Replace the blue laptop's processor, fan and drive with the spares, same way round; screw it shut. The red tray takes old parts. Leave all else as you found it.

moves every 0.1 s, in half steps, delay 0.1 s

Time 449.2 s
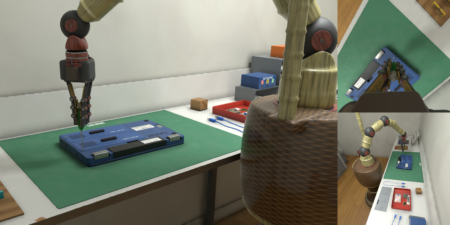C516 R434578503501600500401500512013e521449502

hold
R506484501
R501470504500496500500
R488462519500472500500
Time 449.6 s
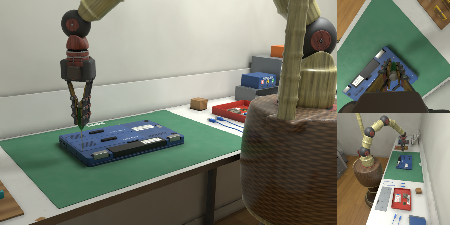C516 R435577503500600500401500511013e522448502

R478466538500446500500
R466476557498422500500
R458486567498406500500
R457494570500398500500
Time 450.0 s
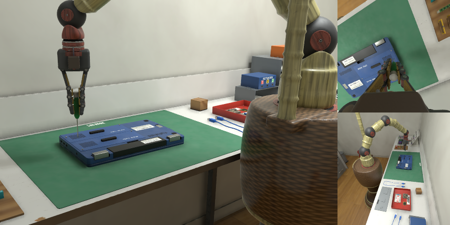C516 R429571512500600500405500468013e521449506

R457498570500398502500
R462502564500406502500
R466506557499418502500
R478512540500446502500
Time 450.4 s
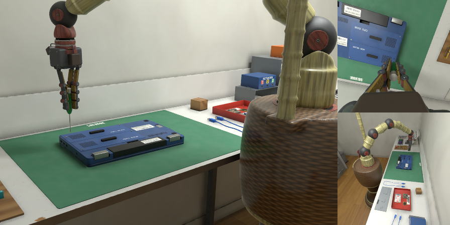C516 R419572526500600499448500415013e515456513

R490512521500474502500
R499506506
hold
hold
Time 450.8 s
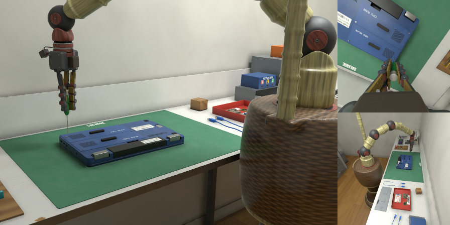C516 R417575531500600499464499407013e512461516

hold
hold
hold
hold
hold
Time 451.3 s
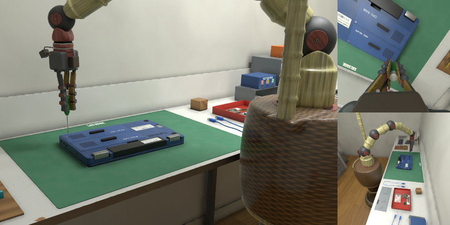C516 R417575531500600499464499407013e512461516

hold
R498502500
R492510502
R493514504
R495510503
R500508502
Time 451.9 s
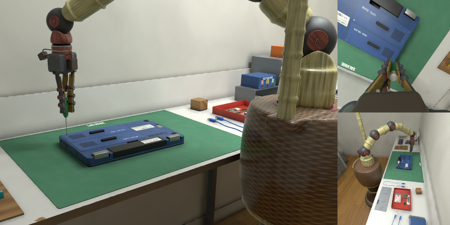C516 R415577531500600499464499407013e510464516

R506508499
R506508499
R506510499502500500500
hold
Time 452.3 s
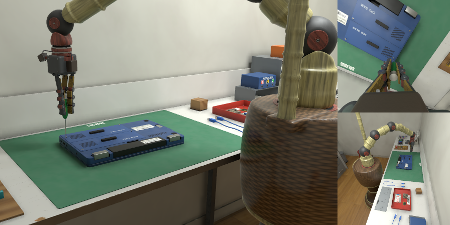C516 R415578531499600499464499407013e510464516

hold
R506508499500546500500
R506508499500594500500
R506508499500616500500
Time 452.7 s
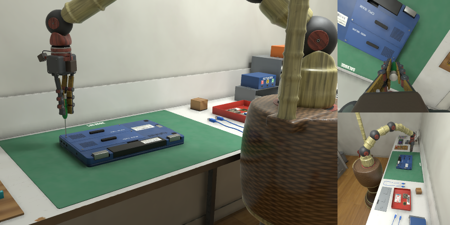C516 R415578531500600500454500411013e510465516

R506508499500618500500
R506508499502618500500
R506508499502620500500
R506508499500620500500
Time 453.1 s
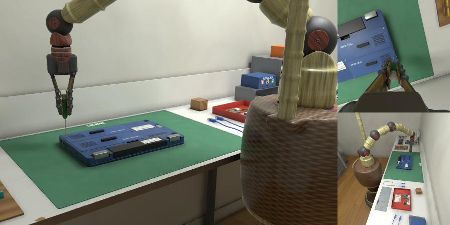C516 R415578531500600500403499474013e510465516

R506508499500618500500
R506508499500618500500
R504508499500620500500
R504508499500620500500
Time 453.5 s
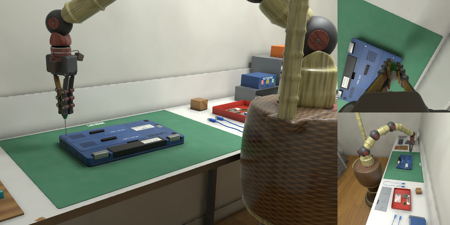C516 R414578531499600500416499555013e510465516

R506508499500618500500
R506508501500618500500
R506508501500620500500
R506508501500620500500
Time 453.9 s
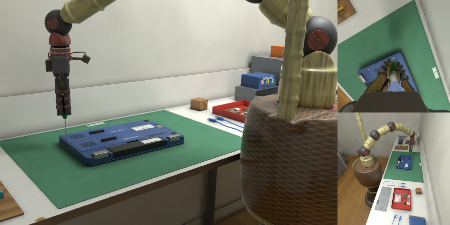C516 R414578531500600501485499599013e509465516

R506508501500618500500
R506508501500618500500
R506508501500620500500
R506508499500620500500
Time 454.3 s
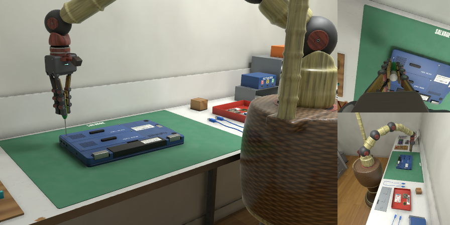C516 R414578531500600500564500577013e509465516

R506508499500620500500
R506508499500618502500
R506508499500618502500
R506508499500618502500
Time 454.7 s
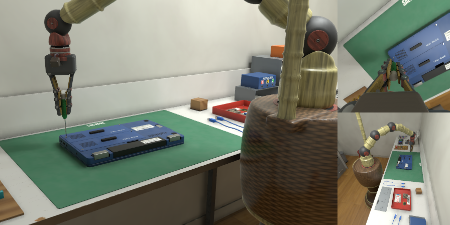C516 R414578531500600500600500503013e509465516

R506508499500620500500
R506508499500620500500
R506508499500620502500
R506508499500618502500
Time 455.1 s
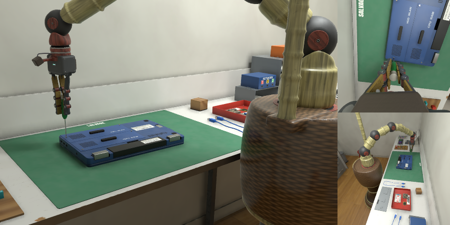C516 R414578531501600500568500427013e509465516

R506508499500610502500
R504500499500572500500
R502494500500522500500
R502492500500458500500
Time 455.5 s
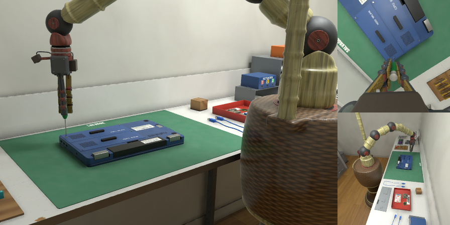C516 R415578531500600500507500400013e509465516

R504492499500410502500
R506494499500386502500
R504494499498380500500
R502494500498380500500
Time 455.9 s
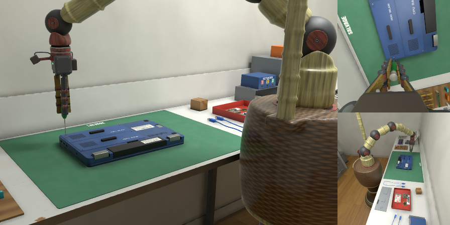C516 R414578531500600500552500415013e510464516

R500496502500380500500
R502498500500380500500
R503496497500378500500
R504496499500378500500
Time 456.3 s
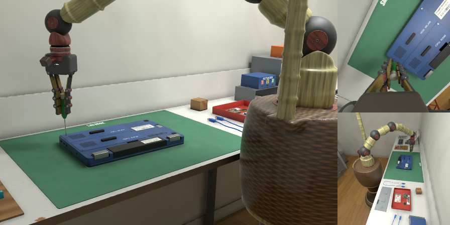C516 R414578531500600500599500485013e509465516

R504496499500380500500
R504496499500380500500
R504496499500380500500
R504496499500380500500
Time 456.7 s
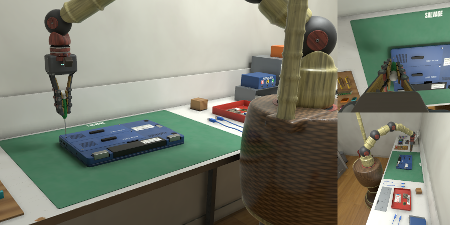C516 R414578531500600500576500565013e510465516

R504496499498380500500
R503496497500378500500
R504496499500378500500
R504496499500380500500
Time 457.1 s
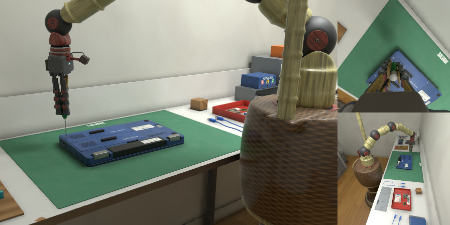C516 R414578531500600500499500600013e510464516

R504496499500380500500
R504496499500378500500
R506494499500378500500
R504494501500380500500
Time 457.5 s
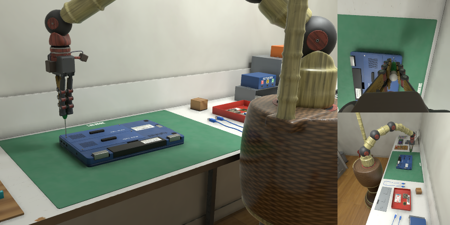C516 R414578531500600500423500564013e510464516

R504496501500388500500
R504502501498428500500
R506508499500472500500
R506508499500494500500
